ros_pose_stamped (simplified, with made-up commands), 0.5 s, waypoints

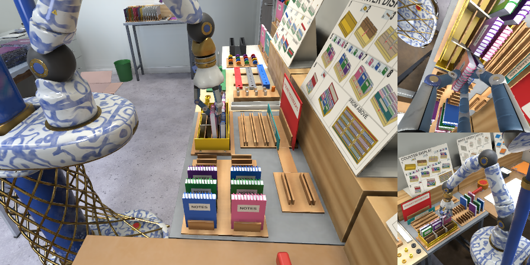R 478 75 128, 10 -2 -99, 99 -2 10, 20, tips 0 -15 148, 16 11 147, -16 11 148. Base. Camera 498 -624 507, -9 83 -55, 100 6 -6
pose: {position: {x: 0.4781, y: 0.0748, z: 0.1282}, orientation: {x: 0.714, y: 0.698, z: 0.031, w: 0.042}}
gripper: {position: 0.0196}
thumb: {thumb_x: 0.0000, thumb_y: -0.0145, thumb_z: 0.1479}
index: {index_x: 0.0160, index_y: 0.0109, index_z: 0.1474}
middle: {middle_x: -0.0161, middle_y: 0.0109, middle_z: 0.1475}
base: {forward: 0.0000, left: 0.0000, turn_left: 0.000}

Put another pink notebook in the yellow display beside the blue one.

pose: {position: {x: 0.4794, y: 0.0734, z: 0.0980}, orientation: {x: 0.714, y: 0.698, z: 0.033, w: 0.037}}
gripper: {position: 0.0047}
thumb: {thumb_x: 0.0000, thumb_y: 0.0016, thumb_z: 0.1398}
index: {index_x: 0.0111, index_y: -0.0007, index_z: 0.1435}
middle: {middle_x: -0.0116, middle_y: -0.0002, middle_z: 0.1440}
base: {forward: 0.0002, left: -0.0004, turn_left: 0.000}
